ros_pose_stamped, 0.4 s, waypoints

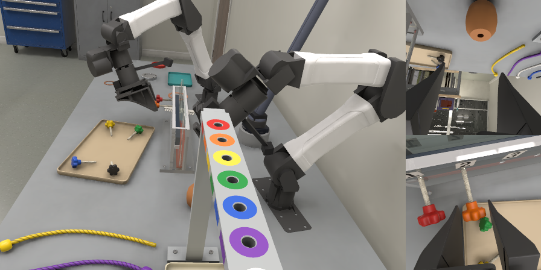R 314 -82 91, -35 31 -88, 23 94 24, 40. L 261 274 121, 62 -11 -77, 25 97 6, 75. Camera 471 832 510, -29 -83 -48, -96 28 11
right_pose: {position: {x: 0.3136, y: -0.0823, z: 0.0913}, orientation: {x: -0.091, y: -0.966, z: -0.143, w: 0.195}}
right_gripper: {position: 0.0397}
left_pose: {position: {x: 0.2605, y: 0.2745, z: 0.1211}, orientation: {x: 0.130, y: 0.933, z: -0.014, w: 0.336}}
left_gripper: {position: 0.0750}

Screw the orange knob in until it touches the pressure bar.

right_pose: {position: {x: 0.3161, y: -0.0812, z: 0.0948}, orientation: {x: -0.143, y: -0.980, z: -0.021, w: 0.137}}
left_pose: {position: {x: 0.2605, y: 0.2744, z: 0.1212}, orientation: {x: 0.130, y: 0.933, z: -0.014, w: 0.336}}
